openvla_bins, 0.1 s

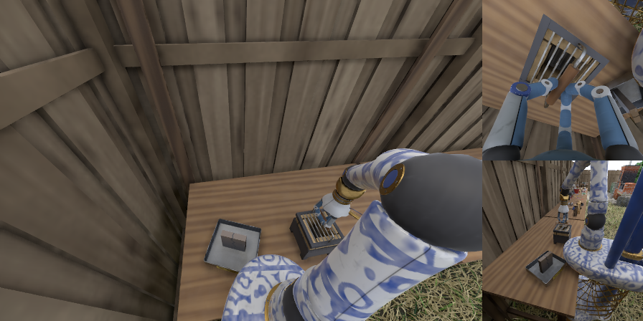R 330 234 638, -3 73 68, -98 9 -15, 11, tips 0 -17 145, 5 11 142, -6 11 142. Base. Camera 813, 0 -74 -67

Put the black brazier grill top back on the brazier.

128 128 128 128 128 128 93 128 121 129 135 132 129 121 131 130 128 128 128
